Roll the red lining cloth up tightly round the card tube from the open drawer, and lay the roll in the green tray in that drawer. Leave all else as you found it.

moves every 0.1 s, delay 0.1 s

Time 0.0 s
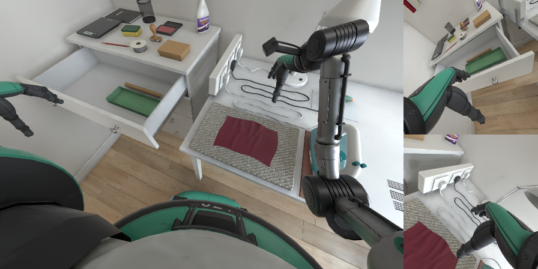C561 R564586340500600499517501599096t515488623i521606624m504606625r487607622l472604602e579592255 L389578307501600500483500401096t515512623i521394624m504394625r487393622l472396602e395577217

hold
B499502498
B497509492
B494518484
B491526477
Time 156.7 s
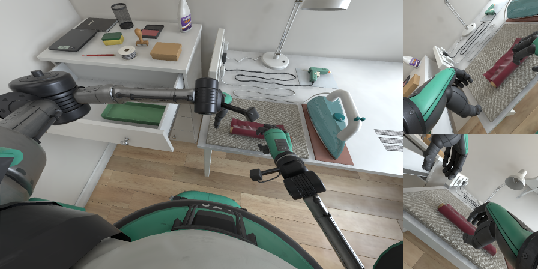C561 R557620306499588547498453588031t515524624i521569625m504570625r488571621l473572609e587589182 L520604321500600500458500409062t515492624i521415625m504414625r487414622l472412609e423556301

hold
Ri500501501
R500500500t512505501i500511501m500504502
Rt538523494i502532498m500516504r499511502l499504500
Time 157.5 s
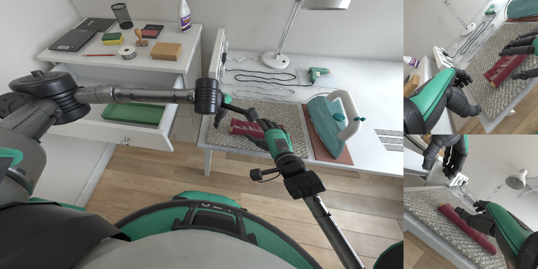C561 R557620306499588547498453588036t571584588i526635606m504637616r484624614l464603601e588589182 L520604321500600500458500409062t515492624i521415625m504414625r487414622l472412609e423556301

Rt487518487i501509491r499515489l497516489
Rt492505498m500508493r500507493l499508493
Rt505498499m500504496r500504496l499504496
Rt503498498
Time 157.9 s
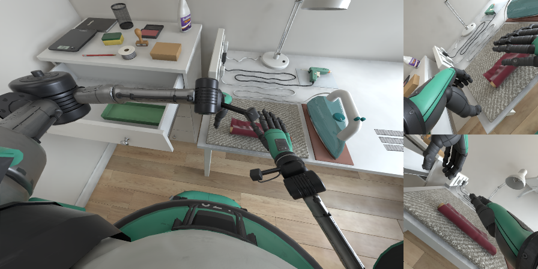C561 R557620306499588547498453588031t558603575i527644597m505654602r483644598l461621588e588589182 L520604321500600500458500409062t515492624i521415625m504414625r487414622l472412609e423556301

hold
Rt503497498
Rt507495498
Rt510493498
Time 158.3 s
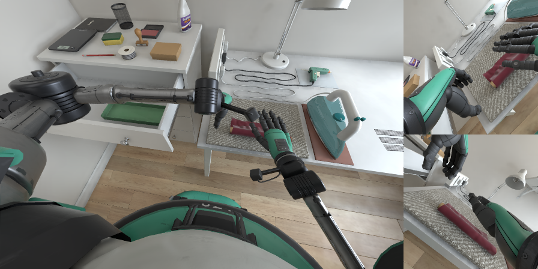C561 R557620306499588547498453588033t564599572i527644597m505651606r483645598l460622586e588589182 L520604321500600500458500409062t515492624i521415625m504414625r487414622l472412609e423556301

Rt513492498
Rt516490497
Rt517489497
Rt516488496
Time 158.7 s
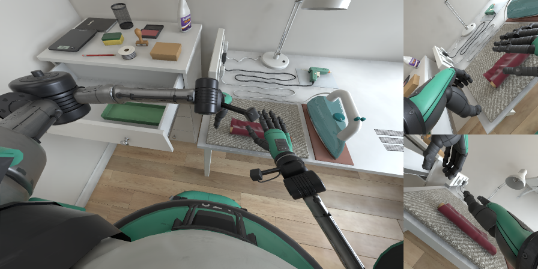C561 R557620306499588547498453588044t581588569i527644597m505651606r483645598l460622586e588589182 L520604321500600500458500409062t515492624i521415625m504414625r487414622l472412609e423556301

Rt514487496
Rt512488496
Rt510488496
R500502500t509489496
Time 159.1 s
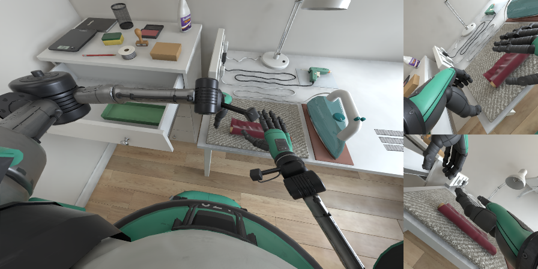C561 R557620306499588547498453588059t598573564i527644597m505651606r483645598l460622586e588589182 L520604321500600500458500409062t515492624i521415625m504414625r487414622l472412609e423556301

R500516502t507490497
R500533504t505492498
R501542505500501500500t504493498
R501543504t504493498
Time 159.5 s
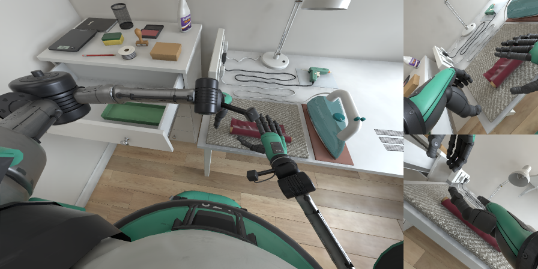C561 R558632307499588547499453588070t605562561i527644597m505651606r483645598l460622586e582591183 L520604321500600500458500409062t515492624i521415625m504414625r487414622l472412609e423556301

R500533503t505492497
R500522502t505492497
R500513500t504492497
R500507499t503493497
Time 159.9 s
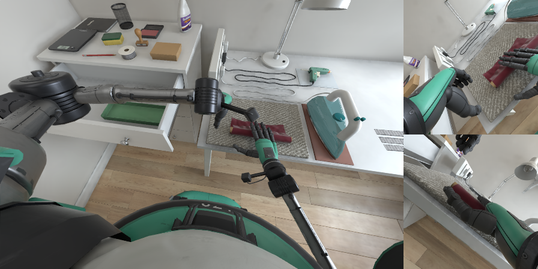C561 R558642309499588547499453588080t611553557i527644597m505652604r483645598l460622586e577594184 L520604321500600500458500409062t515492624i521415625m504414625r487414622l472412609e423556301

R500505499t503493496
R501505499t504492495
Rt504491495
Rt504491494
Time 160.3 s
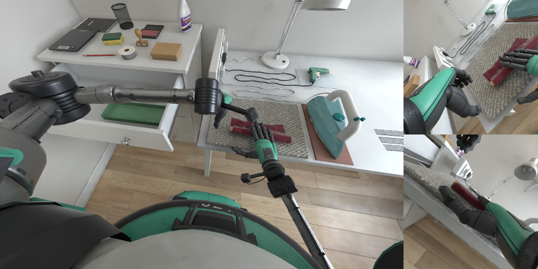C561 R558643309499588548499452588091t615543552i527644596m504654602r483645598l460622586e577594184 L520604321500600500458500409062t515492624i521415625m504414625r487414622l472412609e423556301

Rt503493495
R500504499
Rt501499497
R500504496
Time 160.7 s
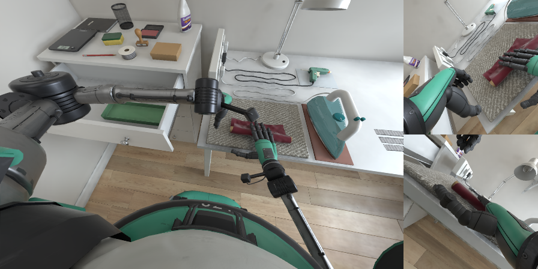C561 R558643309499588548499452588096t618537547i527644596m505654602r483645598l460622586e577594184 L520604321500600500458500409062t515492624i521415625m504414625r487414622l472412609e423556301

R499503491t500501498
R498502487t500501498
R498502486t500501498
R499502486t500501498
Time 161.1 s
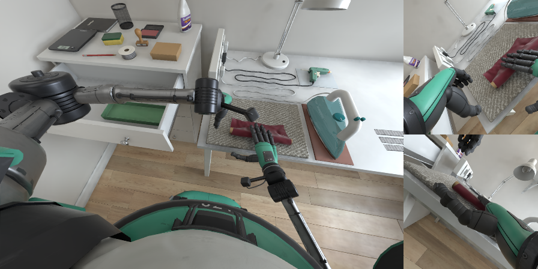C561 R557643304499588548499452588096t618538544i527645596m505654602r483645598l460622586e575592180 L520604321500600500458500409062t515492624i521415625m504414625r487414622l472412609e423556301

R499502486t500501498
R499502488t500501498
hold
hold
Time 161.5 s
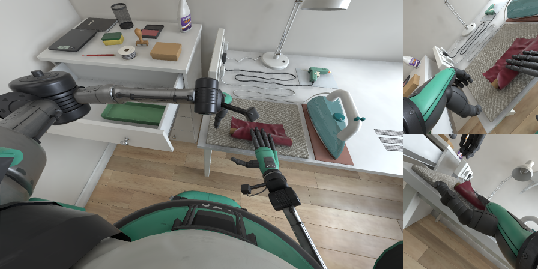C561 R556642300500587549498451587095t618539542i526645596m505654601r483645598l460623584e573590176 L520604321500600500458500409062t515492624i521415625m504414625r487414622l472412609e423556301

Rt500500499
R500503499
hold
Rt500500501
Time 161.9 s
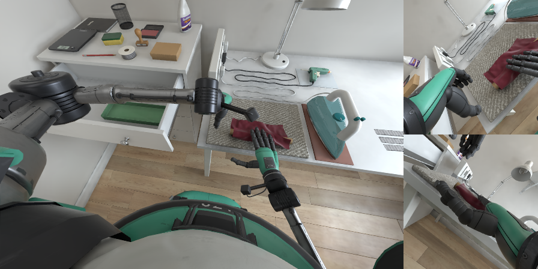C561 R556642300500587549499451587095t618539541i526645595m504654601r483645598l460624584e572590175 L520604321500600500458500409062t515492624i521415625m504414625r487414622l472412609e423556301

Rm500499501
hold
Rt500501499
hold
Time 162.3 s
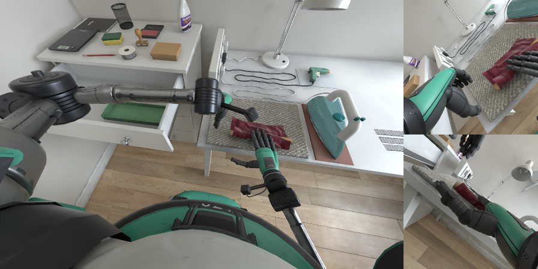C561 R556642300500587548499452587095t618539542i526645596m504654602r483645598l460624584e573590175 L520604321500600500458500409062t515492624i521415625m504414625r487414622l472412609e423556301

Rt500500499
R501503502
R502503509
R503503515
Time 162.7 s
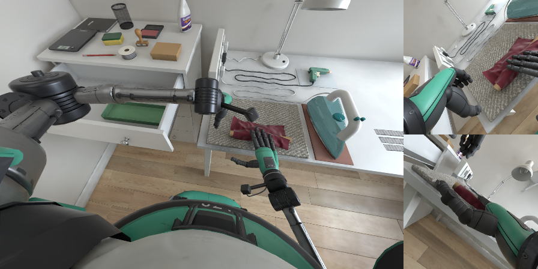C561 R557642302500588548499452588095t618539541i526645596m504654602r483645597l460624584e574591177 L520604321500600500458500409062t515492624i521415625m504414625r487414622l472412609e423556302

R503503517t500499501
R503503518
R503503520
R503503521
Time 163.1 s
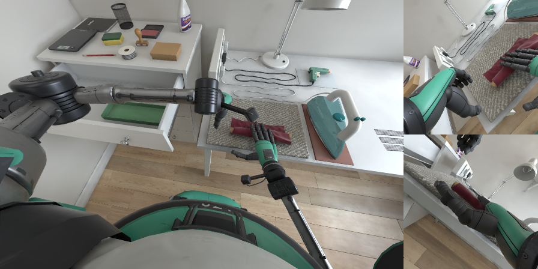C561 R558643310500588548499452588095t618539542i526644596m504653602r483645597l460623585e577595185 L520604321500600500458500409062t515492624i521415625m504414625r487414622l472412609e423556301

R504503521e512507523
R504503522e512506523
R504504523
R504503523
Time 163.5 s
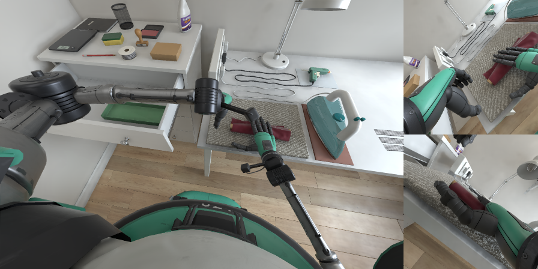C561 R559643318500588548499452588095t618539542i527644596m504653603r483645597l460622586e580597192 L520604321500600500458500409062t515492624i521415625m504414625r487414622l472412609e423556301

R504504522
R504504519
R503503511
hold
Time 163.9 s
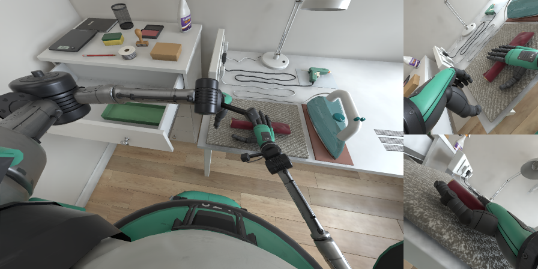C561 R561644327500588547499453588094t618539542i527644596m505652605r483645597l460622586e582600202 L520604321500600500458500409062t515492624i521415625m504414625r487414622l472412609e423556301

hold
hold
R501502500
R501501500
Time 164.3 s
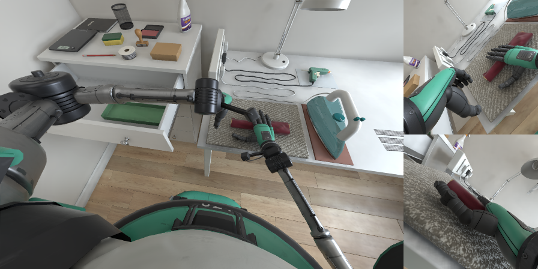C561 R561644327500588547499453588094t618539542i527644596m504652605r483645597l460622586e582600202 L520604321500600500458500409062t515492624i521415625m504414625r487414622l472412609e423556301

hold
hold
hold
hold
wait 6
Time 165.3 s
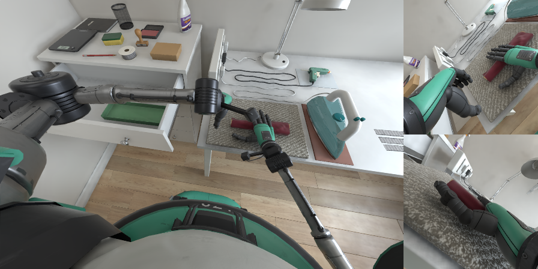C561 R561644327500588547499453588094t618539542i527644596m504651605r483645597l460622586e582600202 L520604321500600500458500409062t515492624i521415625m504414625r487414622l472412609e423556301

hold
hold
hold
hold
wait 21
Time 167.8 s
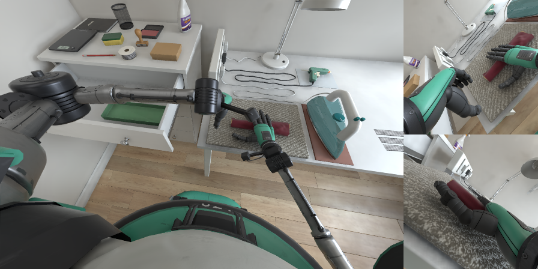C561 R561644327500588547499453588094t618539542i527644596m504652605r483645597l460622586e582600202 L520604321500600500458500409062t515492624i521415625m504414625r487414622l472412609e423556301

hold
hold
hold
hold
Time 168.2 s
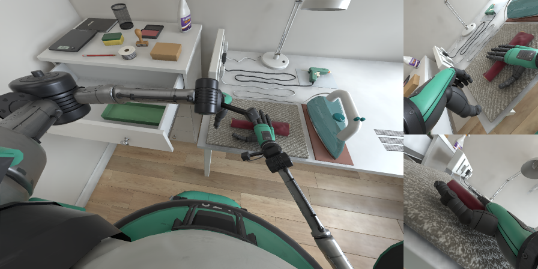C561 R561644327500588547499453588094t618539542i527644596m504652604r483645597l460622586e582600202 L520604321500600500458500409062t515492624i521415625m504414625r487414622l472412609e423556301

hold
hold
hold
hold
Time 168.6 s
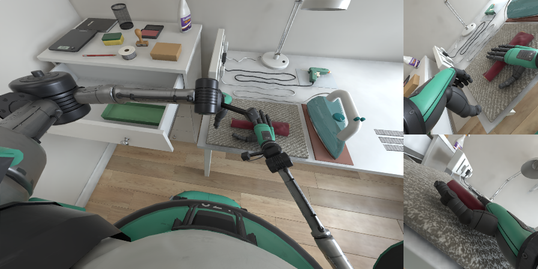C561 R561644327500588547499453588094t618539542i527644596m504652604r483645597l460622586e582600202 L520604321500600500458500409062t515492624i521415625m504414625r487414622l472412609e423556301

hold
hold
hold
hold
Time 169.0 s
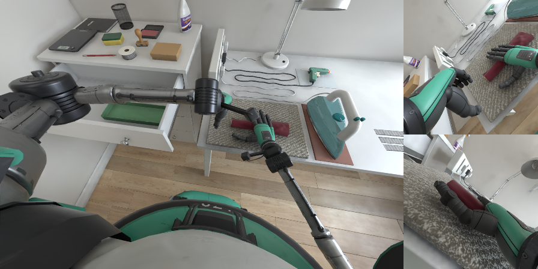C561 R561644327500588547499453588094t618539542i527644596m504652604r483645597l460622586e582600202 L520604321500600500458500409062t515492624i521415625m504414625r487414622l472412609e423556301

hold
hold
hold
hold
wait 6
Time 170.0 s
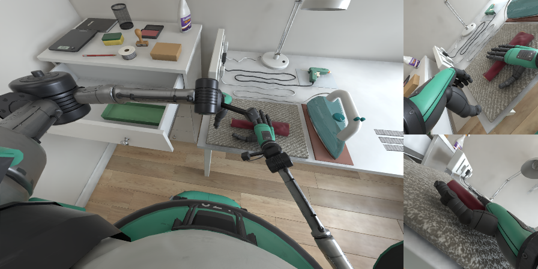C561 R561644327500588547499453588095t618539542i527644596m504652604r483645597l460622586e582599202 L520604321500600500458500409062t515492624i521415625m504414625r487414622l472412609e423556301

R498501491
R496500483
R496500478
R496499476
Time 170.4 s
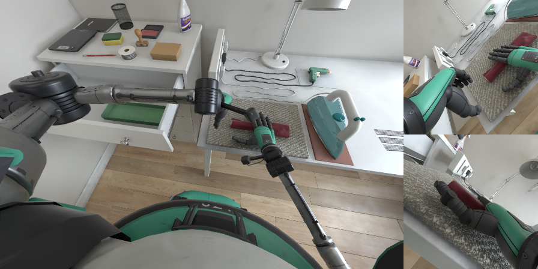C561 R560643321499588547499453588095t618539542i526644596m504653603r483645597l460622586e581598196 L520604321500600500458500409062t515492624i521415625m504414625r487414622l472412609e423556301

R496499475
R496499475
R496499474
R495499474
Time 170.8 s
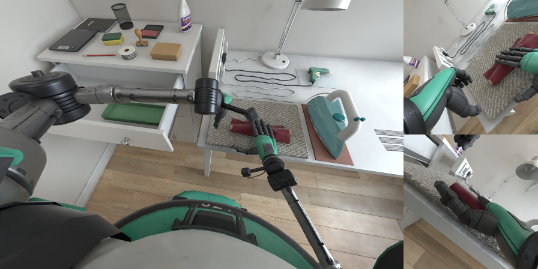C561 R558642310499588547499453588095t618539542i526644597m504653603r483645597l460623585e578595185 L520604321500600500458500409062t515492624i521415625m504414625r487414622l472412609e423556301

R495500474
R495500474
R496500474
R497498477
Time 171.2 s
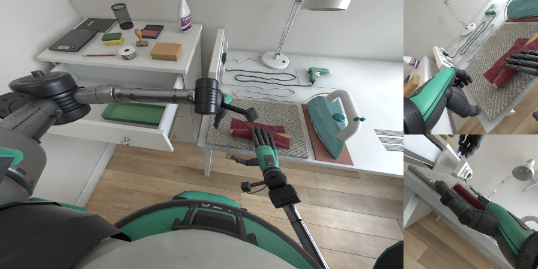C561 R556642299499588548499452588096t618539542i526645596m504654602r483645597l460622586e573589175 L520604321500600500458500409062t515492624i521415625m504414625r487414622l472412609e423556301

R497492484
R499485492
R504479497
R508476499e521491497
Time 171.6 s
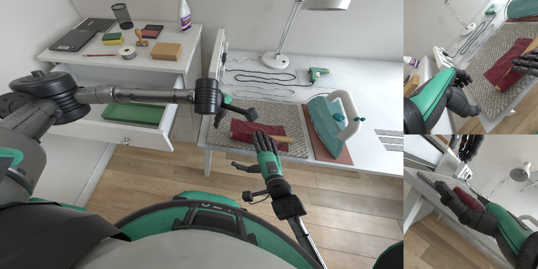C561 R556636294499588547499453588095t618539542i526644597m504652604r483645597l460622586e574585170 L520604321500600500458500409062t515492624i521415625m504414625r487414622l472412609e423556301

R513473500m500501498e527489499
R517471500e529487500
R518470501e529485500
R517472501e526485501
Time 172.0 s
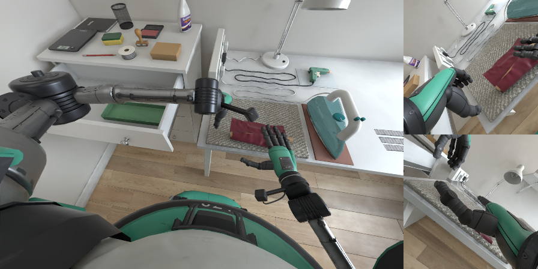C561 R563624294499588547499453588094t618539542i526644597m504651606r483645597l460622586e587579170 L520604321500600500458500409062t515492624i521415625m504414625r487414622l472412609e423556301

R510483501e515491500
R503494500e505497500
hold
R500500500
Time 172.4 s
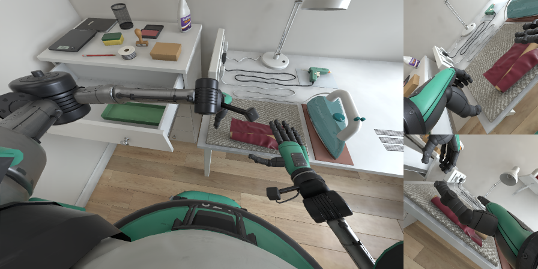C561 R566619294499588547499453588094t618539542i526644597m504650606r483645597l460622586e591577170 L520604321500600500458500409062t515492624i521415625m504414625r487414622l472412609e423556301

Rt500501499i500499500m500505494
Rt499492512i499495506m500501499
Rt488474540i498489512m500493506r501494506l501499501
Rt464461562i496474521m500475517r502486513l504495506
Rt432462562i496472519m500461518r504470520l508489512
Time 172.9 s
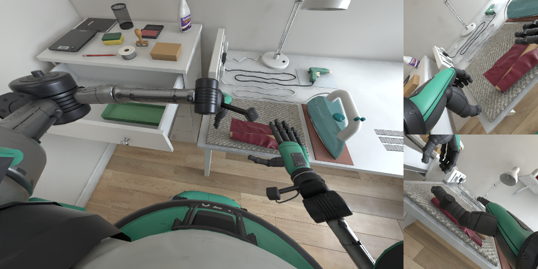C561 R566620295499588547499453588096t613521569i525636606m504647610r483641601l461621587e591577170 L520604321500600500458500409062t515492624i521415625m504414625r487414622l472412609e423556301

Rt416474542i497481512m500464511r504476515l509487513
Rt436488518i498487506r502485508l507491508
Ri499492504r501489505
Rt490499500l502496503
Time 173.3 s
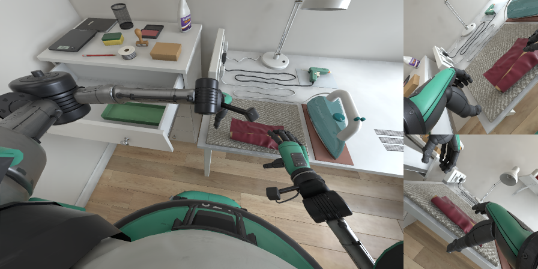C561 R566620295499588547499453588096t525488623i521609623m504607625r487615619l470608600e591577170 L520604321500600500458500409062t515492624i521415625m504414625r487414622l472412609e423556301

Rt493506501i500495502m500498500r500493502 Lt500499500i500502500m500501500r500501500l500501500
R504498503497500500500t494512501i500488501m500493500r500491500l501493504 L505502502t500495500i500506500m500505500r500505500l500505500
R509496506494500500500t496516501i500485501m500488500r500487500l501491505 L513505505499500500500
R512495509492500500500t498514500i500488500m500487500r500488500l501492504 L518507507t500495500i500505500m500505500r500505500l500504500
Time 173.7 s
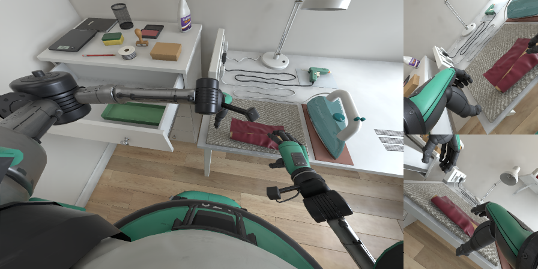C561 R567619295499590544499456590088t516496624i521597626m504602625r487602622l472602604e596576173 L521605322500600500458500409057t515489624i521418625m504417625r487417622l473415609e426557302

R512495509491500500500t500512500i500490500m500487500r500488500l501493503 L518507508499500501500t500496500i500505500m500505500r500505500l500504500
R512494509491500500500t500512500i500488500m500488500r500488500l501491503 L517507508498500501500t500496500i500505500m500505500r500505500l500504500
R512493509491500500500t500511500i500489500m500488500r500488500l500492502 L517506507t500496500i500505500m500505500r500505500l500504500
R512494509491500499500t500511500i500489500m500488500r500488500l500490501 L517506507499500500500t500496500i500505500m500505500r500505500l500504500
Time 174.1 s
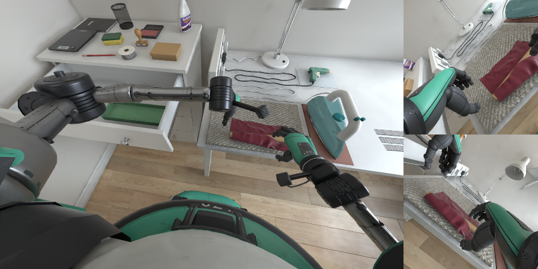C561 R572617299499595532499468595056t515512624i521582626m504585625r487586622l473591608e609573184 L529608325499600497458497409045t515484624i521424625m504423625r487423622l473420609e434559304

R512495509492499500500i500495500m500489500r500489500l500488500 L517507507499500500500t500496500i500505500m500505500r500505500l500504500
R512495509492499500500t500502500i500495500m500495500r500495500l500489500 L518507507499500499500t500496500i500504500m500505500r500506500l500504500
R513495508491500500500t500502500m500497500r500496500l500494500 L518506507499500499500t500496500i500504500m500505500r500506500l500504500e517500503
R512495509491500500500i500497500m499500500l500497500 L516507507499500500500t500496500i500504500m500505500r500506500l500504500
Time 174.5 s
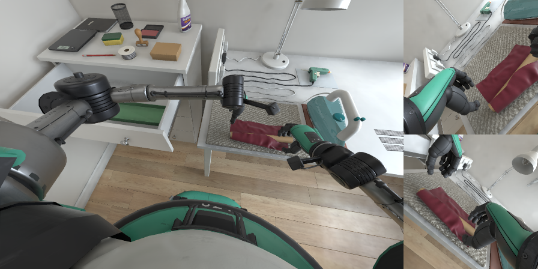C561 R577615302499598519498481598039t515520624i521574626m504574625r487575622l473577609e618567194 L537611328499600495458495410035t515480624i521430625m504429625r488430622l473425609e442560305

R511496509492500500500t500499500i500499500r500499500 L514508506499500500500t500496500i500504500m500505500r500506500l500505500
R510498509493500500500t500501500i500499500m500499500r500499500 L512511504t499496500i500505500m500505500r500506500l500505500
R508501509495500500500i501500500 L510513502500500500500t499495500i500505500m500505500r500506500l500505500
R506504509497500500500t500501500 L508515500t500495500i500505500m500505500r500506500l500505500
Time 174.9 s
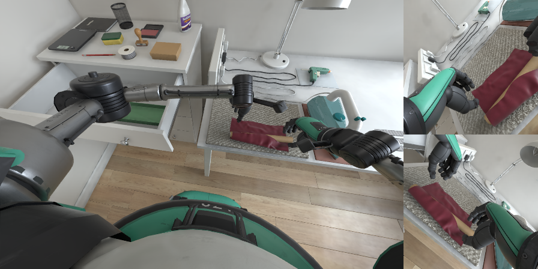C561 R582614305500600507498493600037t515521624i521572626m504573625r487573622l473575609e623563202 L543615330499600493458493410024t515475624i521436625m504436625r488437622l473431609e448561304

R503507509 L506515499t500495500i500505500m500505500r500506500l500505500
R502509509 L505516499t500495500i500505500m500505500r500506500l500505500
R501510508500500500500i499500500 L506516498t500495500i500505500m500505500r500506500l500505500
R500508506 L504512499t500495500i500505500m500505500r500505500l500506500
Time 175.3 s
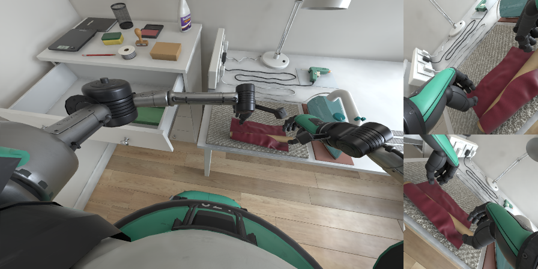C561 R584618309499600505498495600036t515521624i522572626m504572625r487573622l473575609e622566206 L546622330499600493458493410012t515469624i521442625m504442625r487445622l472437609e451564303

Lt500495500i500505500m500505500l500506500
Lt500495500i500505500m500505500l500506500
Lt500495500i500504500m500504500l500505500
Lt500495500
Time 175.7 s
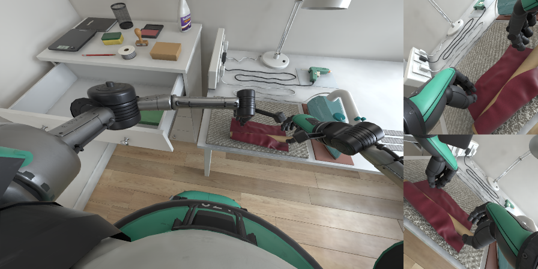C561 R584619310499600505498495600036t515521624i521572626m504572625r487573622l473575609e621567207 L546624330499600493458494410000t515463625i521448626m504448626r487449622l472445610e451565303

R501506501 L500503500t500496500
R501514503 L500507500t500494498i499504498m500502499
R500516503 L500508500t501489496i499507497m500503498
R500514501 L500507500t501486494i499509497m500504498
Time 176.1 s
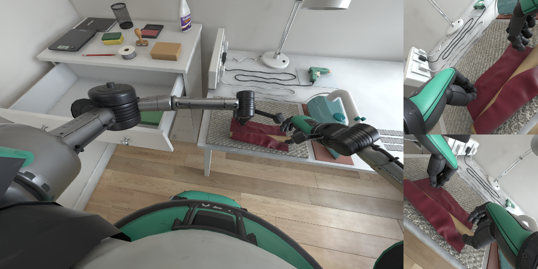C561 R584623311499600505498495600036t515521624i521572626m504572625r487573622l473575609e620570207 L546626330499600493458493410000t515459624i521449625m504450625r487449622l472447609e451566302

R500512500 L500505500t501494498i500504499m500501500
R500510500 L500504500t501498499i500503499
R500507500
Lt501495499i500504499m500502500r500504500l500504500
